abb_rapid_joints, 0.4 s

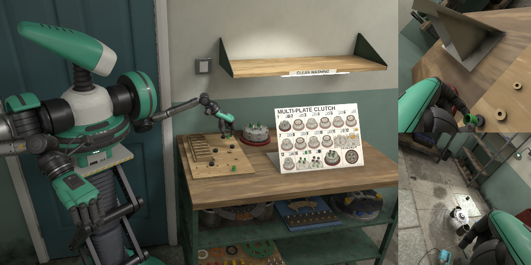R joints 112 71 -97 124 69 -63 48, 485 -203 278, 13 2 -99, 97 21 13, 5, tips 15 32 125, 16 61 126, 7 43 74, -10 40 66, -21 39 59. L joints -39 14 78 119 52 -70 -7, 122 649 95, 5 8 -100, -72 -69 -9, 4, tips 15 -34 123, 16 -61 125, 7 -44 63, -10 -42 57, -21 -40 52. Torso joints 314. Base. Camera 1076 -389 801, -67 59 -44, 66 75 0
T_ROB_R: MoveAbsJ [112.4,71.1,-97.5,124.5,69.2,-62.8,47.6], vmax, fine, tool0;
T_ROB_R: g_MoveTo 4.7;
T_ROB_R: Set_thumb [14.9,32.4,124.6];
T_ROB_R: Set_index [15.7,61.2,125.7];
T_ROB_R: Set_middle [6.5,43.1,73.6];
T_ROB_R: Set_ring [-10.1,40.1,66.1];
T_ROB_R: Set_little [-21.3,39.1,59.3];
T_ROB_L: MoveAbsJ [-38.5,13.7,77.7,119.0,51.8,-70.2,-7.1], vmax, fine, tool0;
T_ROB_L: g_MoveTo 3.7;
T_ROB_L: Set_thumb [15.2,-33.9,123.5];
T_ROB_L: Set_index [15.8,-60.9,125.0];
T_ROB_L: Set_middle [6.7,-44.2,63.4];
T_ROB_L: Set_ring [-10.2,-41.8,56.7];
T_ROB_L: Set_little [-21.4,-40.1,51.5];
Set_torso [313.7];
Set_base [0.0,0.0,0.0];

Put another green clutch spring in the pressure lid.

T_ROB_R: MoveAbsJ [112.4,71.0,-97.5,124.5,69.2,-62.8,47.6], vmax, fine, tool0;
T_ROB_R: g_MoveTo 5.1;
T_ROB_R: Set_thumb [14.8,32.5,124.6];
T_ROB_R: Set_index [16.3,61.3,125.8];
T_ROB_R: Set_middle [6.5,43.1,73.7];
T_ROB_R: Set_ring [-10.1,40.1,65.9];
T_ROB_R: Set_little [-21.0,39.1,59.4];
T_ROB_L: MoveAbsJ [-34.0,24.5,81.5,104.7,51.7,-61.6,-11.0], vmax, fine, tool0;
T_ROB_L: g_MoveTo 0.0;
T_ROB_L: Set_thumb [16.1,-43.5,120.5];
T_ROB_L: Set_index [17.3,-50.6,121.9];
T_ROB_L: Set_middle [6.7,-45.1,62.5];
T_ROB_L: Set_ring [-10.4,-42.0,56.5];
T_ROB_L: Set_little [-21.4,-41.0,51.6];
